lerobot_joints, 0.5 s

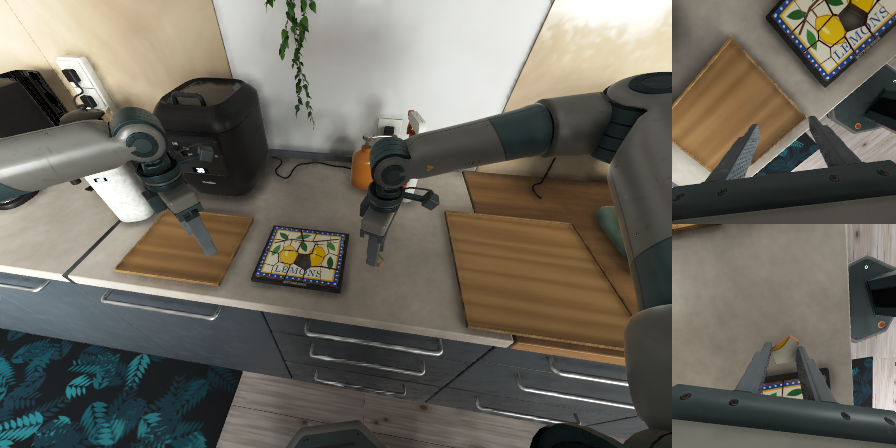R joints 100 35 -110 119 -90 74 25, 514 -145 73, 0 -1 -100, -84 54 0, 40. L joints 91 50 -90 112 91 -90 13, 561 265 122, 0 0 -100, -76 -65 0, 80. Torso joints 760. Base. Head -6 46. Camera 136 -8 586, 69 -7 -72, -10 -99 0
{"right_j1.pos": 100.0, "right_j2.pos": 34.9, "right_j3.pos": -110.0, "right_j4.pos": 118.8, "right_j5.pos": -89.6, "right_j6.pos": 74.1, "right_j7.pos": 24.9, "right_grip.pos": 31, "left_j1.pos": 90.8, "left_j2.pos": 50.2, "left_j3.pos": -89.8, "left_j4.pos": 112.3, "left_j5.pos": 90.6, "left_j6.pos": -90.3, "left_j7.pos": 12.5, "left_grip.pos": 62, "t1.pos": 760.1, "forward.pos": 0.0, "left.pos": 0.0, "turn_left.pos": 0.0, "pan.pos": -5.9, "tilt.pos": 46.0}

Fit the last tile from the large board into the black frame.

{"right_j1.pos": 96.9, "right_j2.pos": 14.1, "right_j3.pos": -107.5, "right_j4.pos": 103.0, "right_j5.pos": -87.2, "right_j6.pos": 73.1, "right_j7.pos": 35.3, "right_grip.pos": 1, "left_j1.pos": 90.8, "left_j2.pos": 50.2, "left_j3.pos": -89.8, "left_j4.pos": 112.4, "left_j5.pos": 90.6, "left_j6.pos": -90.3, "left_j7.pos": 12.6, "left_grip.pos": 62, "t1.pos": 760.2, "forward.pos": 0.0, "left.pos": 0.1, "turn_left.pos": 0.0, "pan.pos": -5.8, "tilt.pos": 46.0}
